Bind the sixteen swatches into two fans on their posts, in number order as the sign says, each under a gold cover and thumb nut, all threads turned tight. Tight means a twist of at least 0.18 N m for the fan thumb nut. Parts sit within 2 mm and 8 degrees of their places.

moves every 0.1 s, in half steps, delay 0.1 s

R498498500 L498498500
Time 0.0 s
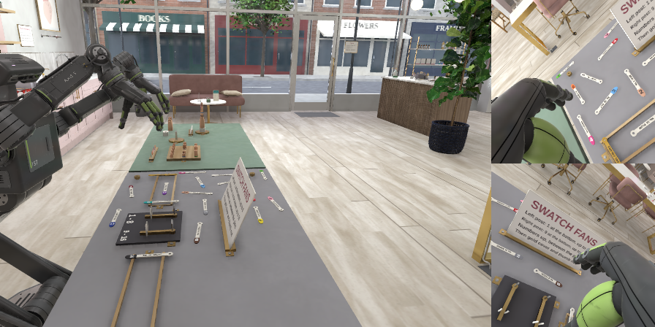C518 R425558497499600500600501502096t515488623i521606624m504606625r487607622l472604602e362548443 L407563593500600500400500498096t515512623i521394624m504394625r487393622l472396602e346549651

R498494500 L498494500
R498486500e500488500 L498486500e500488500
R498472500e500474500 L498474500e500474500
R496460500e500464500 L496462500e500464500
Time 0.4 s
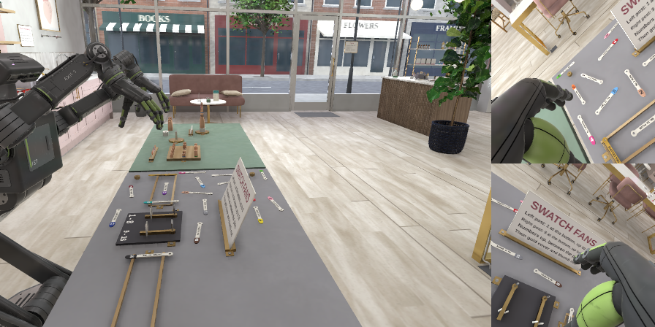C518 R425555497499600500600501502096t515488623i521606624m504606625r487607622l472604602e362545443 L407560593499600500400499498096t515512623i521394624m504394625r487393622l472396602e346546651

R496452500e500458502 L496452500e502458498
R498446500e500454504 L498444498e502454496
R498452498e502456502 L498450498e502456496
R498458498e500460500 L498458500e500460500
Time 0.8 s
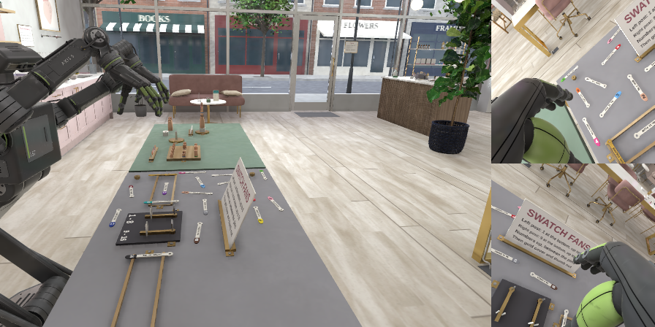C518 R425544497499600500600501502096t515488623i521606624m504606625r487607622l472604602e362535444 L407550593499600500400499498096t515512623i521394624m504394625r487393622l472396602e346537650

R498458498e500460500 L498458500e500460500
R498460500e502462500 L498458500e500460500
R496458500e502460500 L498458498e500460500
R496458500e500460500 L498458500e502460500
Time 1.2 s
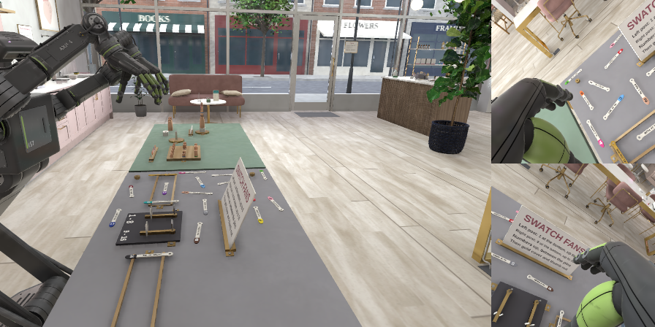C518 R425536497499600500600501502096t515488623i521606624m504606625r487607622l472604602e362527444 L407541593500600500400500498096t515512623i521394624m504394625r487393622l472396602e346528650

R498456498e500458500 L496456500e502460500
R498456498e502458500 L496456500e500458500
R498454500e502458500 L498456498e500456500
R498456500e500458500 L498454498e500456500
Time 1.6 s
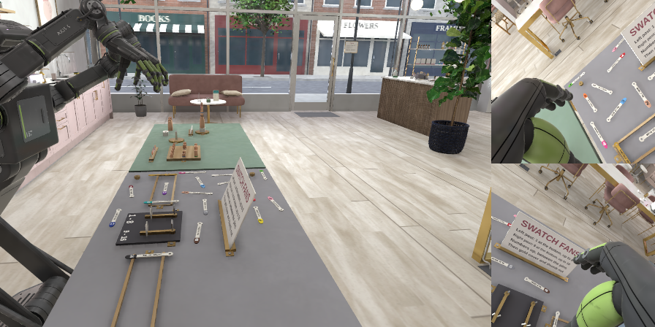C518 R425526497499600500600501502096t515488623i521606624m504606625r487607622l472604602e362518444 L407532593500600500400500498096t515512623i521394624m504394625r487393622l472396602e346519650

R498456500e500458500 L498454500e502458498
R496458498e500460500 L496456500e502460500
R496458500e502460500 L496460500e500460500
R496466500e502464498 L498466500e500462502
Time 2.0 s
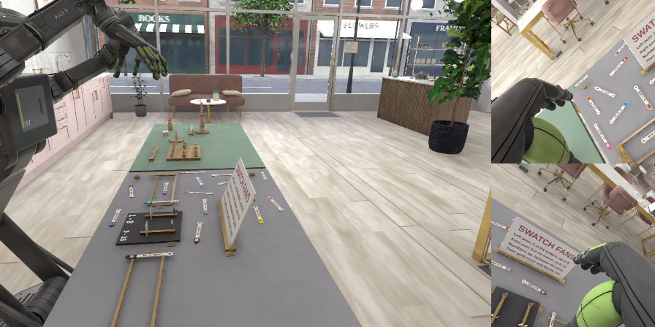C518 R425518497499600500600501502096t515488623i521606624m504606625r487607622l472604602e362508444 L407523593499600500400499498096t515512623i521394624m504394625r487393622l472396602e346509650

R498478500e502474496 L498478500e500474502
R498490500 L498490500
hold
hold
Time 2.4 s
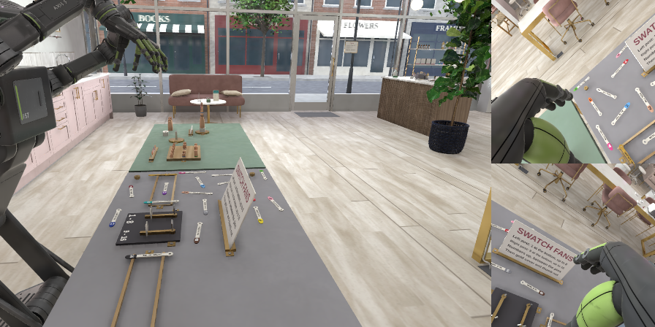C518 R425515497499600500600501502096t515488623i521606624m504606625r487607622l472604602e362505443 L407520593499600500400499498096t515512623i521394624m504394625r487393622l472396602e346506651

hold
L496496498
R496498498 L496498500
R494506492 L496506506
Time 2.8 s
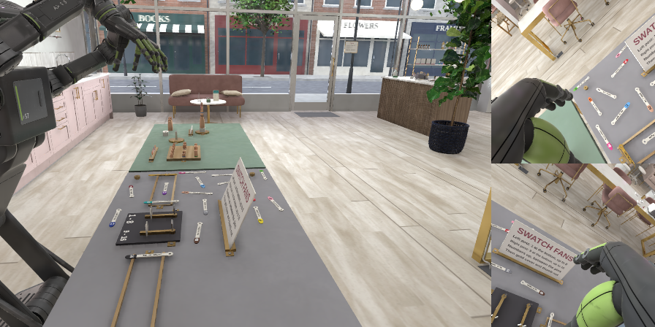C518 R425515497499600500600501502096t515488623i521606624m504606625r487607622l472604602e362505443 L407520593500600500400500498096t515512623i521394624m504394625r487393622l472396602e346506651

R491518482500498500500 L493520516500502500500
R483534469500496500500 L491538528500504500500
R476552457500494500500 L487556540500506500500
R470568445500494500500 L484572551500508500500
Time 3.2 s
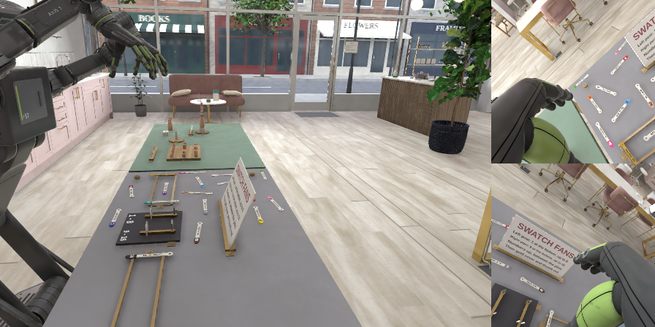C518 R422523491499600500600501504096t515488623i521606624m504606625r487607622l472604602e358511435 L405528599499600500400499501096t515512623i521394624m504394625r487393622l472396602e342512657

R466576437500494498500 L484580559500508498500
R466578435500492500500 L484584561500508498500
R464578435500492500500e438550438 L482586561500508500500
R464580435500492500500e430548441 L482588563500510500500
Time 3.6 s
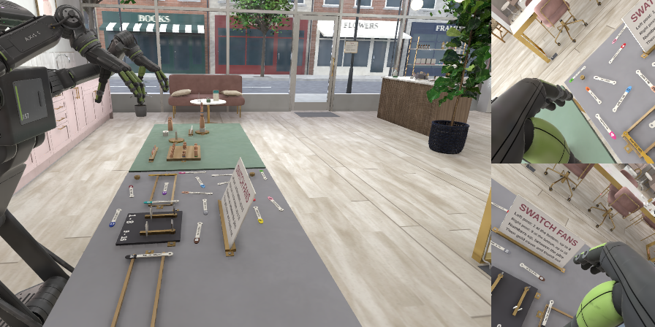C518 R415540477500600500600500510096t515488623i521606624m504606625r487607622l472604602e347523420 L402547612500600500400500507096t515512623i521394624m504394625r487393622l472396602e329525667

R466580435500492500500e428546449 L484586563500510500500
R466580437500492502500e424542455 L484586561500508500500
R466580435500492500500 L484584561500508500500
R466580435500492500500 L484576555500508500500
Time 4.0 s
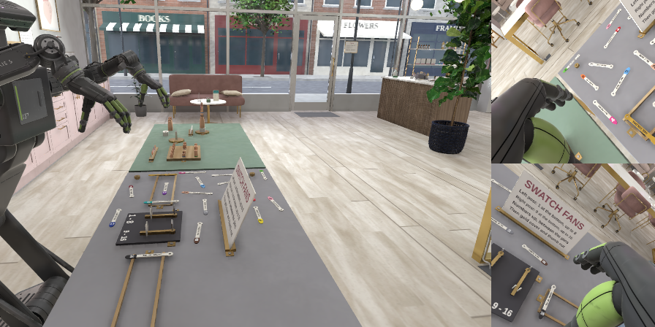C518 R408558464500600500599500516096t515488623i521606624m504606625r487607622l472604602e330532410 L399566625500600500401500514096t515512623i521394624m504394625r487393622l472396602e314534672

R468578437500494500500 L486562548500506500500
R472570443500494500500 L491544532500504500500
R474562451500494500500 L493528520
R481544463500496500500 L496514510
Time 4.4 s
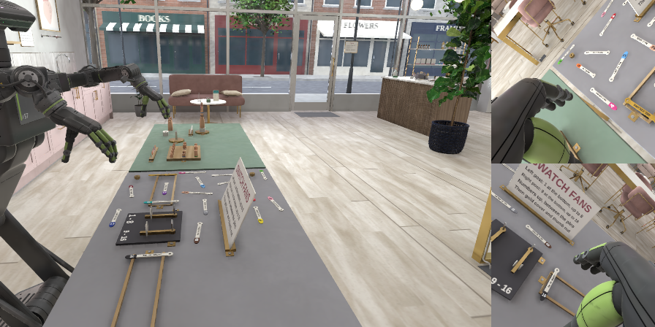C518 R402573451500600500598500521096t515488623i521606624m504606625r487607622l472604602e315537406 L397577633500600500402500518096t515512623i521394624m504394625r487393622l472396602e306537673

R487526477500498500500
R494510490
hold
R498498500
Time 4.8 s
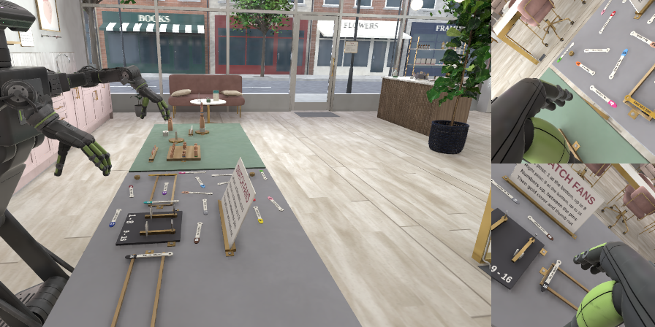C518 R401577448500600500598500522096t515488623i521606624m504606625r487607622l472604602e311537406 L397578633500600500402500518096t515512623i521394624m504394625r487393622l472396602e306537673

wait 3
R498496500 L498496500
R496496500 L496494500
hold
hold
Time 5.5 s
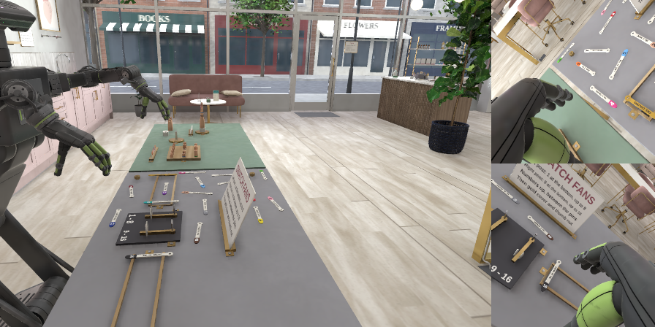C518 R400577448500600500598500521096t515488623i521606624m504606625r487607622l472604602e311537406 L397577633500600500402500518096t515512623i521394624m504394625r487393622l472396602e306537673

hold
B500501502
B498504510
R498496502 B496508521
B495513532
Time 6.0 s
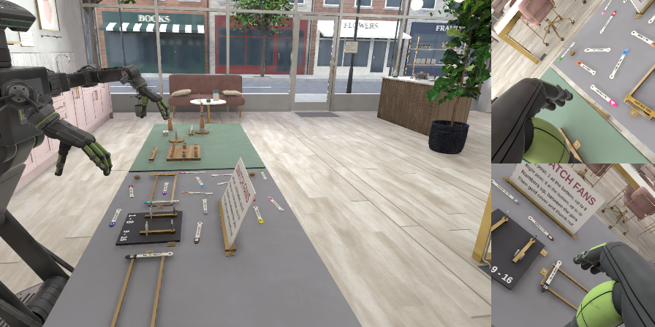C518 R402577451500600500597500523096t515488623i521606624m504606625r487607622l472604602e314537408 L395577636500600500401500516096t515512623i521394624m504394625r487393622l472396602e301537675

B493518542
R498496506 B491521550
B489524559
B488526566
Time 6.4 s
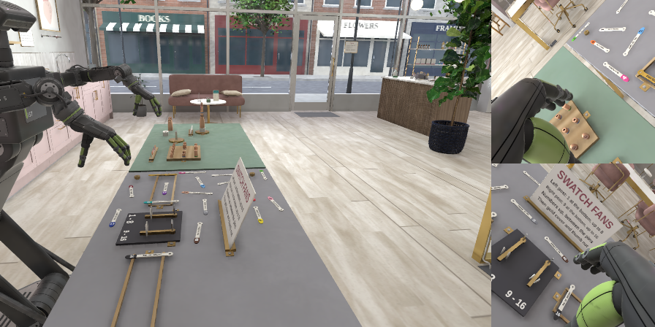C518 R409577474500600500593500536096t515488623i521606624m504606625r487607622l472604602e329537421 L377577657500600500400500503096t515512623i521394624m504394625r487393622l472396602e277537684

B487529572
B486531576
B485532578
B485532580
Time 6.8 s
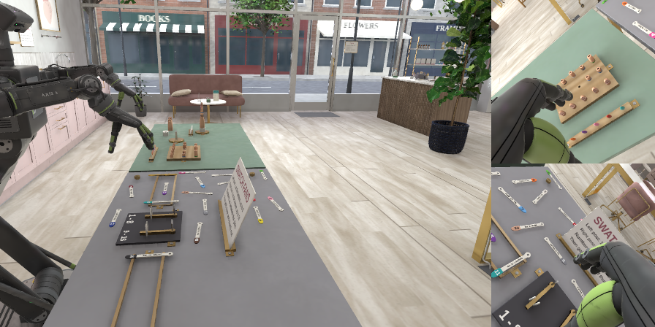C518 R413577514500600500583500555096t515488623i521606624m504606625r487607622l472604602e347537445 L343577685500600500402500481096t515512623i521394624m504394625r487393622l472396602e238537689

B485532579
L498498498 B485531578
B486530576
B487528571
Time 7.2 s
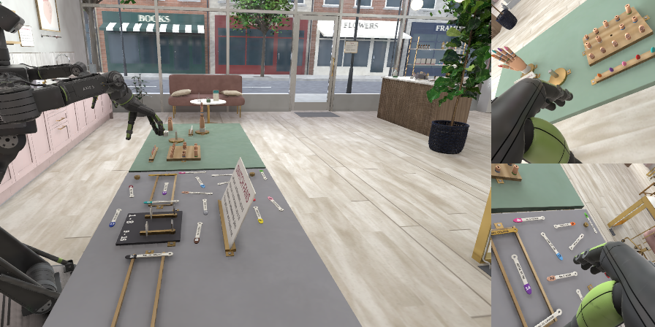C518 R408577557500600500568500573096t515488623i521606624m504606625r487607622l472604602e361537474 L299577706500600500409500458096t515512623i521394624m504394625r487393622l472396602e197537686

B488526563
B490523556
B492520548
B494515539
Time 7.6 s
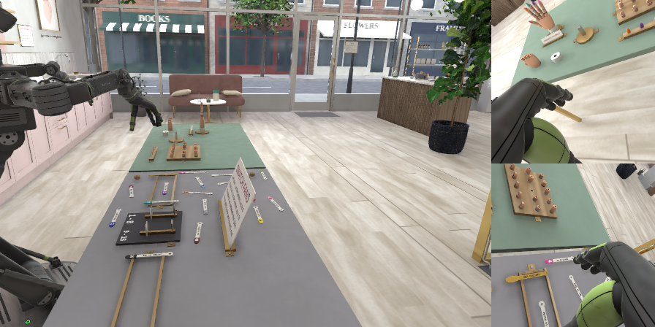C518 R397577589500600500553500585096t515488623i521606624m504606625r487607622l472604602e366537497 L263577715500600500418500442096t515512623i521394624m504394625r487393622l472396602e168537677

B495511529
B497507518
B499504507
B502502502
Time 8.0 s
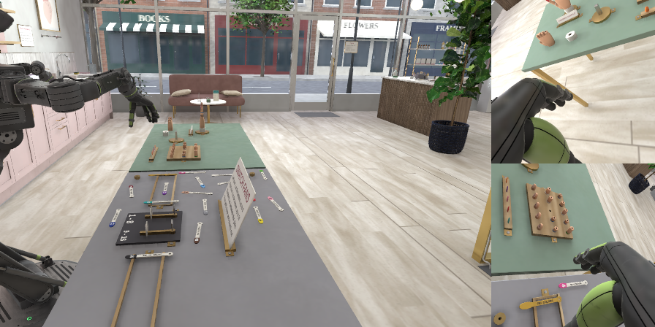C518 R391577601500600500547500589096t515488623i521606624m504606625r487607622l472604602e367537505 L248577717500600500423500436096t515512623i521394624m504394625r487393622l472396602e158537673

B505504502
B509508504
B512512506
B516515509
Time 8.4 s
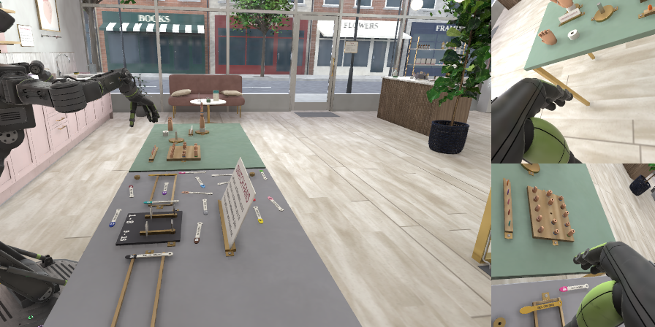C518 R392577605500600500546500589096t515488623i521606624m504606625r487607622l472604602e367537511 L247577720500600500424500435096t515512623i521394624m504394625r487393622l472396602e157537677

B519518511
B523521512
B526524513
B529527515
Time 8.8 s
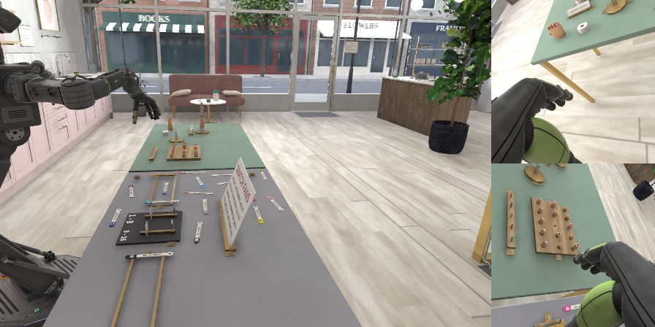C518 R389577621500600500543500590096t515488623i521606624m504606625r487607622l472604602e369537528 L241577732500600500426500433096t515512623i521394624m504394625r487393622l472396602e153537686

B532530517
B535533519
B537535520
B540538521
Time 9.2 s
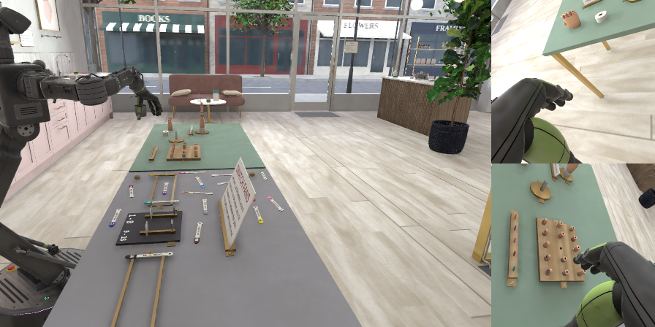C518 R385577648500600500538500592096t515488623i521606624m504606625r487607622l472604602e369537554 L231577750500600500429500429096t515512623i521394624m504394625r487393622l472396602e145537701

B542540523
B544542524
B546543525
B549546526
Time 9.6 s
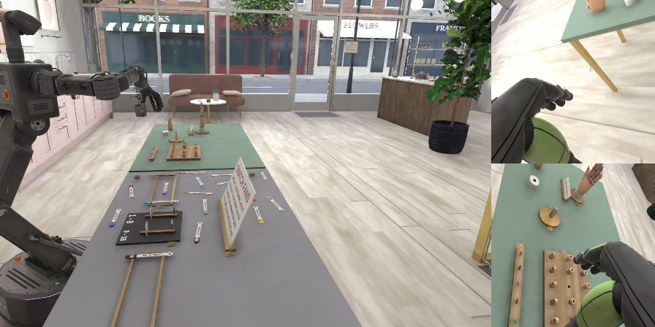C518 R378577682500600500532500595096t515488623i521606624m504606625r487607622l472604602e368537589 L217577774500600500434500424096t515512623i521394624m504394625r487393622l472396602e134537719

B550547526
B551549527
B552550528
B553551529
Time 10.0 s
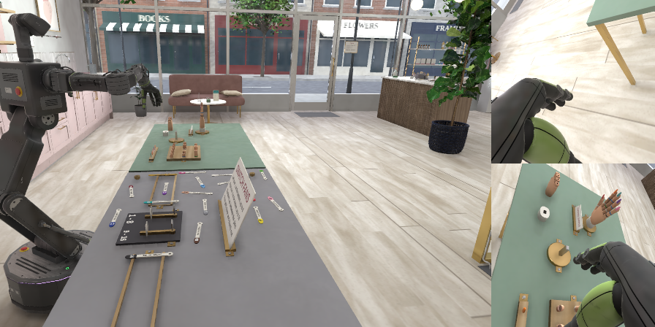C518 R366577722500600500524500597096t515488623i521606624m504606625r487607622l472604602e364537628 L198577800500600500441500419096t515512623i521394624m504394625r487393622l472396602e120537739

B555553529
B555553530
B554552529
B554552529
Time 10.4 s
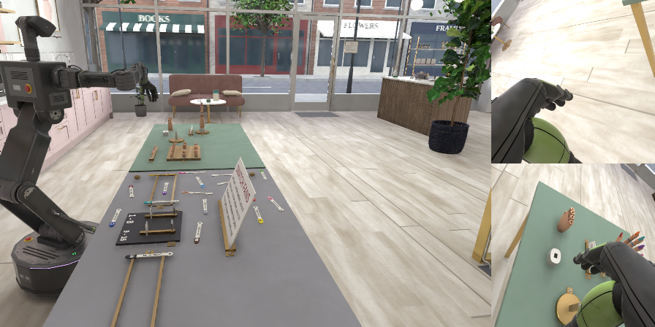C518 R349577764500600500515500599096t515488623i521606624m504606625r487607622l472604602e355537670 L175577827500600500448500414096t515512623i521394624m504394625r487393622l472396602e102537759

B555552529
B554552529
B553551529
B552550528
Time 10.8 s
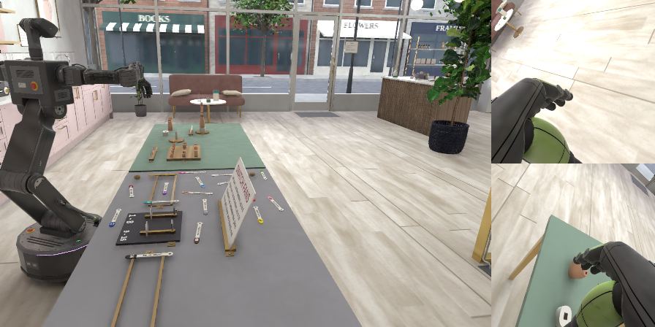C518 R329577804500600500506500600096t515488623i521606624m504606625r487607622l472604602e343537711 L150577852500600500456500410096t515512623i521394624m504394625r487393622l472396602e084537777

B552549528
B550548527
B549547526
B547544525
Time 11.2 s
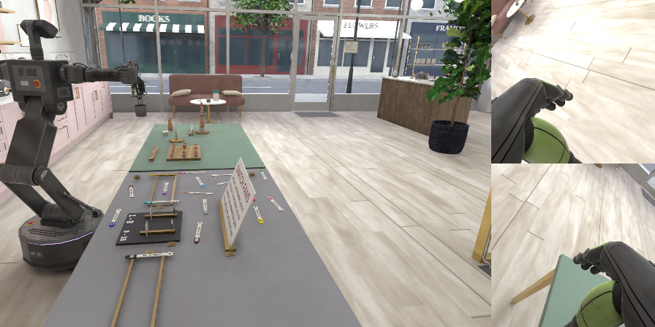C518 R306577840500600500498500600096t515488623i521606624m504606625r487607622l472604602e329537748 L124577873500600500463500407096t515512623i521394624m504394625r487393622l472396602e065537793

B545542524
B543541523
B541539521
B539537521
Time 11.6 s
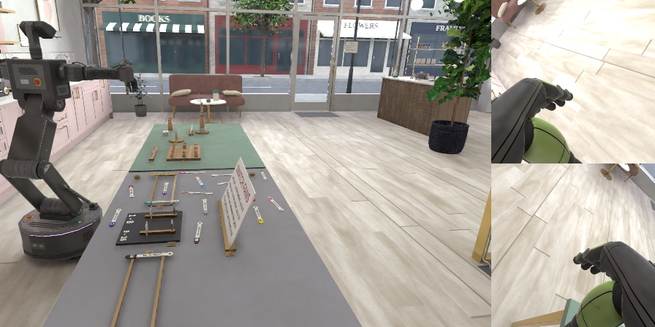C518 R285577870500600500491500600096t515488623i521606624m504606625r487607622l472604602e314537779 L101577889500600500470500405096t515512623i521394624m504394625r487393622l472396602e048537805

B536534520
B532530518
B530528516
B527526514
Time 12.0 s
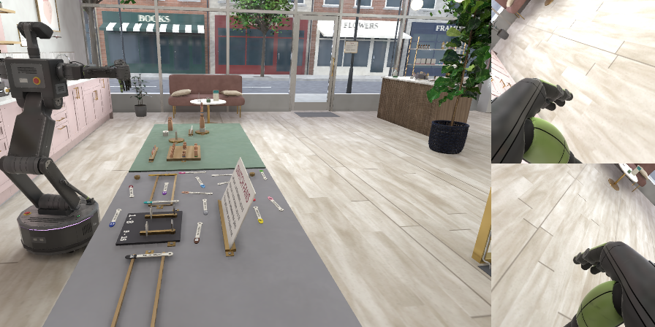C518 R266577892500600500485500599096t515488623i521606624m504606625r487607622l472604602e301537802 L081577901500600500476500403096t515512623i521394624m504394625r487393622l472396602e034537813

B524522512
B521519511
B518516509
B513512507
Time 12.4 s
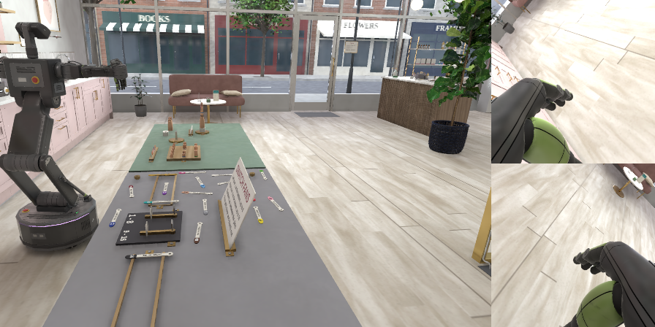C518 R253577906500600500482500598096t515488623i521606624m504606625r487607622l472604602e293537816 L068577908500600500479500402096t515512623i521394624m504394625r487393622l472396602e025537818

B510509505
B507506504
hold
hold
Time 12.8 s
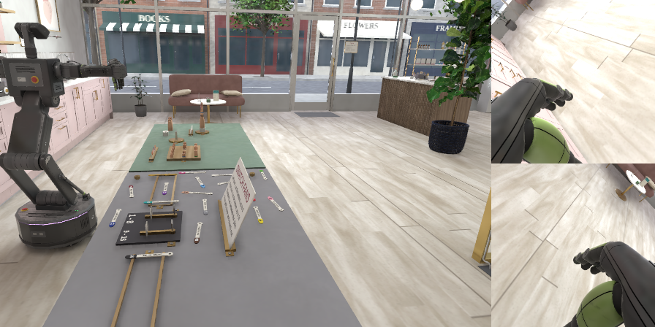C518 R248577911500600500480500598096t515488623i521606624m504606625r487607622l472604602e290537821 L063577911500600500481500402096t515512623i521394624m504394625r487393622l472396602e022537820

hold
hold
hold
hold
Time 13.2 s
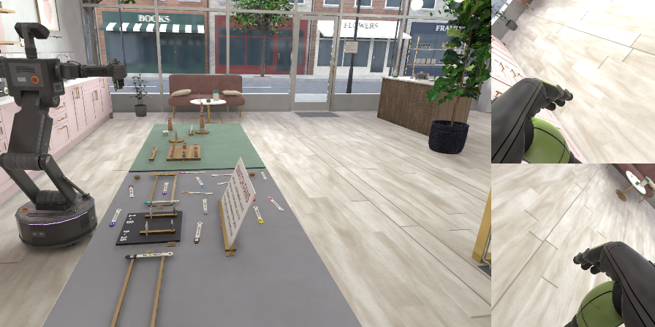C518 R249577911500600500480500598096t515488623i521606624m504606625r487607622l472604602e290537821 L064577910500600500481500402096t515512623i521394624m504394625r487393622l472396602e022537820

hold
hold
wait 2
B502500499
B505500497
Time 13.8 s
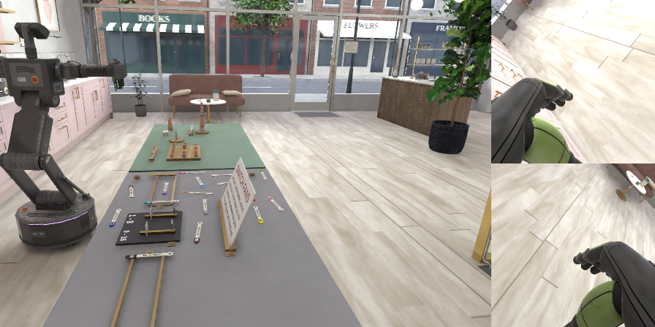C518 R249577911500600500480500598096t515488623i521606624m504606625r487607622l472604602e290537821 L064577911500600500481500402096t515512623i521394624m504394625r487393622l472396602e022537821

B508501495
B510501493
B513501492
B516501490
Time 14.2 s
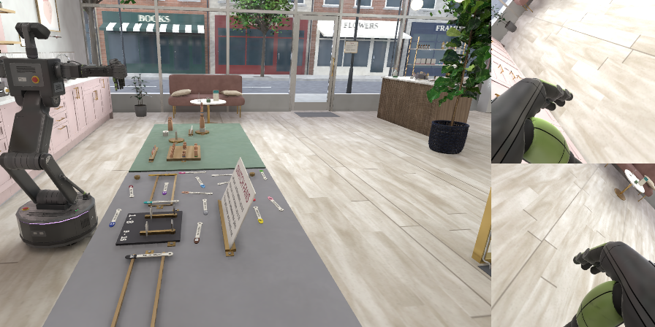C518 R250577913500600500482500598096t515488623i521606624m504606625r487607622l472604602e290537822 L065577916500600500479500402096t515512623i521394624m504394625r487393622l472396602e022537827

B519501488
B521501486
B524502485
B527502484
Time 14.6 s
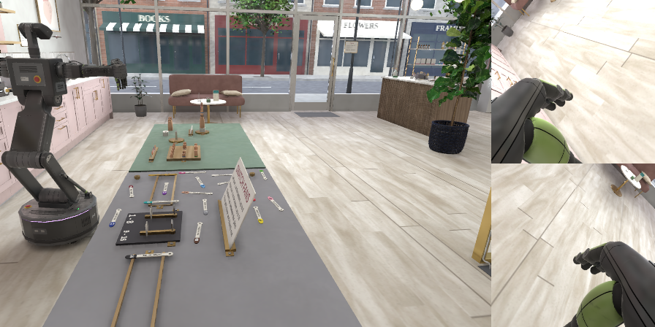C518 R254577917500600500486500599096t515488623i521606624m504606625r487607622l472604602e290537826 L069577927500600500475500403096t515512623i521394624m504394625r487393622l472396602e023537842

B529502482
B531502480
B534502478
B537502477
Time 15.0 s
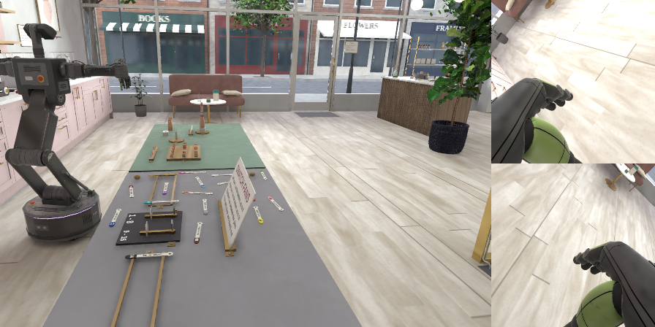C518 R259577925500600500491500600096t515488623i521606624m504606625r487607622l472604602e290537831 L075577945500600500470500405096t515512623i521394624m504394625r487393622l472396602e024537863

B539503476
B542503474
B544503472
B546502471
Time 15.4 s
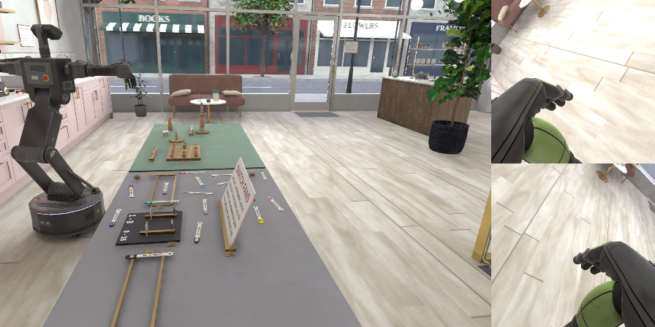C518 R267577934500600500499500600096t515488623i521606624m504606625r487607622l472604602e291537839 L085577967500600500463500407096t515512623i521394624m504394625r487393622l472396602e028537890

B547502470
B549503469
B551503468
B553503467
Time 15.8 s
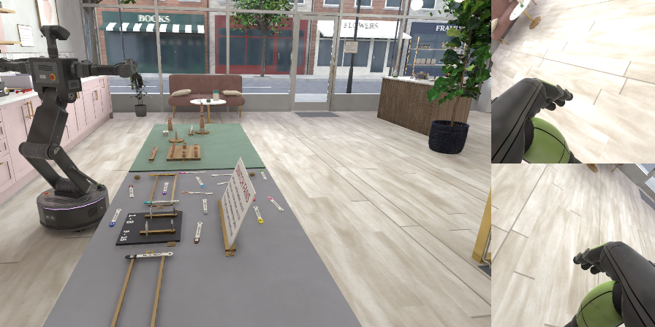C518 R278577944500600500508500600096t515488623i521606624m504606625r487607622l472604602e293537847 L100577994500600500455500411096t515512623i521394624m504394625r487393622l472396602e036537923

B555503465
B557503464
B559503463
B560503463
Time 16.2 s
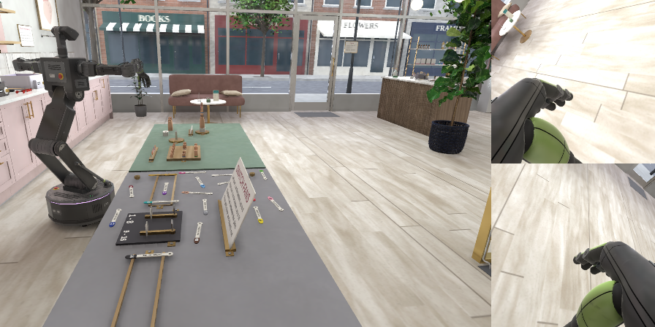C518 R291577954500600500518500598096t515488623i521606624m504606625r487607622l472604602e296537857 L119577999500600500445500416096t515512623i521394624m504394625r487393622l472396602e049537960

B560503462
B562503461
B563503460
B564503460
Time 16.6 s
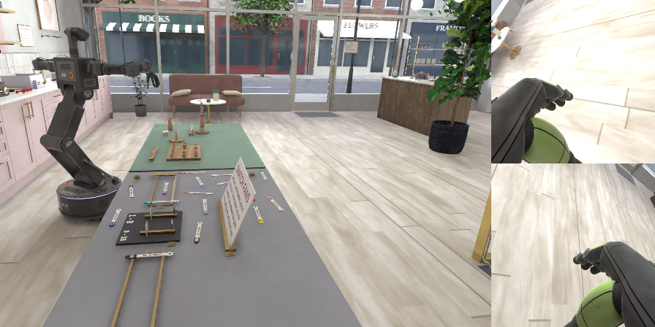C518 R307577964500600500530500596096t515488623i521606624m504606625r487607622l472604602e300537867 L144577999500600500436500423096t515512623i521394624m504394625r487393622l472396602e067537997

B565503459
B566503459
B566503459
B567503458
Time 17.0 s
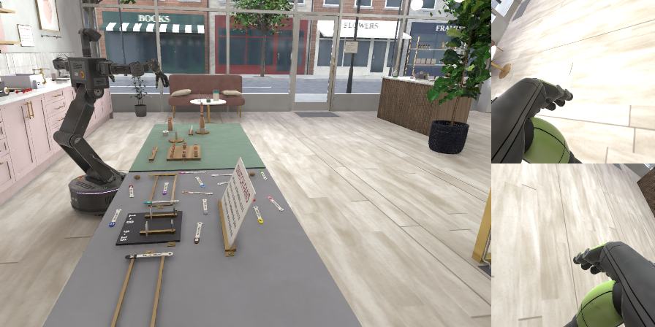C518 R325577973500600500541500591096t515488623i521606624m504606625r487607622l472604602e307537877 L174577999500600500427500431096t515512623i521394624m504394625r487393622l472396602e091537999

B567503457
B567503457
B568503458
B568503458
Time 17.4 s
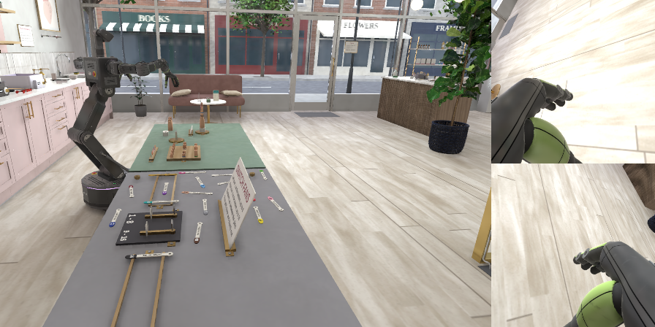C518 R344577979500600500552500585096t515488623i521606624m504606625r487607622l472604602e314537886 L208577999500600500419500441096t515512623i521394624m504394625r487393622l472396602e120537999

B568503458
B568503457
B568503457
B566503458
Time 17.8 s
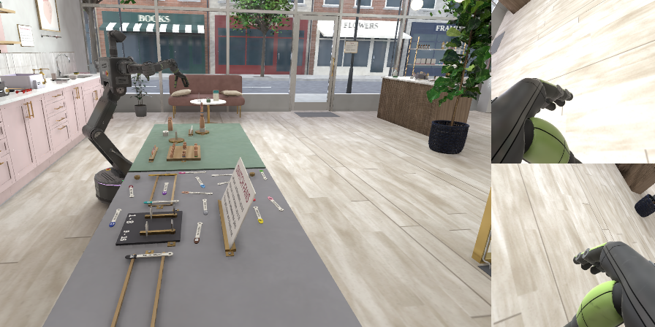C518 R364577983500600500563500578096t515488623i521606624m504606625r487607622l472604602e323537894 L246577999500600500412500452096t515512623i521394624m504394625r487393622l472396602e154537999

B566503458
B567503458
B566503459
B565503459
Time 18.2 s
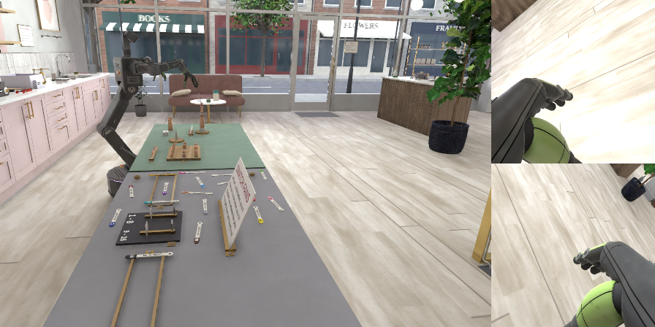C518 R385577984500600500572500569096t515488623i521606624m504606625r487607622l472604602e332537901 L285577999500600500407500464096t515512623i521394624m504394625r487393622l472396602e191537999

B564503459
B563503460
B562503462
B560503462
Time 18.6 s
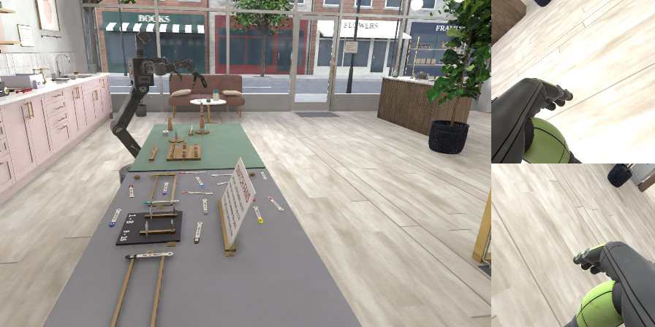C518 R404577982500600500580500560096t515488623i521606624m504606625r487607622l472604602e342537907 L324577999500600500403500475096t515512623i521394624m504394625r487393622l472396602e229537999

B558503463
B558503464
B556503465
B554502466
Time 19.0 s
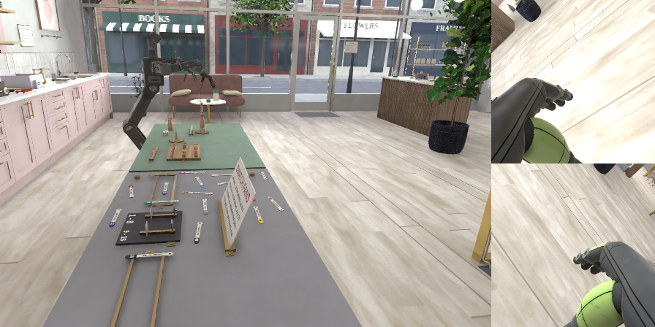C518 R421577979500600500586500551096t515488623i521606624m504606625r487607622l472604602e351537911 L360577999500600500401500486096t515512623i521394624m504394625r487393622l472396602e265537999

B552502467
B550503469
B548503470
B546503471
